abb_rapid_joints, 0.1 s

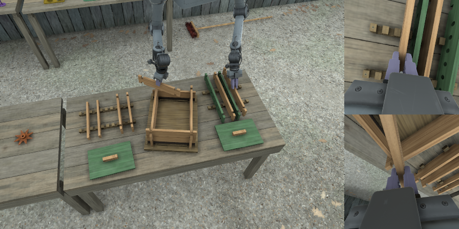R joints -19 -3 21 121 -16 -107 -45, 270 -364 240, -13 -11 -98, 65 -76 0, 14. L joints -5 24 -38 93 1 -48 33, 411 150 105, 49 -10 -87, -21 -98 0, 14. Torso joints 610. Base. Camera 1258 -727 1390, -52 24 -82, 42 91 0
T_ROB_R: MoveAbsJ [-19.4,-3.1,20.6,121.2,-16.3,-107.4,-45.2], vmax, fine, tool0;
T_ROB_R: g_MoveTo 13.5;
T_ROB_L: MoveAbsJ [-5.5,24.3,-37.9,93.0,0.9,-47.5,32.7], vmax, fine, tool0;
T_ROB_L: g_MoveTo 13.7;
Set_torso [610.3];
Set_base [0.0,0.0,0.0];

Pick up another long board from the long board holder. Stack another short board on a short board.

T_ROB_R: MoveAbsJ [-21.8,-1.7,12.7,123.0,-19.6,-106.8,-43.2], vmax, fine, tool0;
T_ROB_R: g_MoveTo 0.0;
T_ROB_L: MoveAbsJ [-5.5,24.4,-37.9,93.1,0.9,-47.5,32.7], vmax, fine, tool0;
T_ROB_L: g_MoveTo 0.0;
Set_base [0.0,-0.2,0.0];
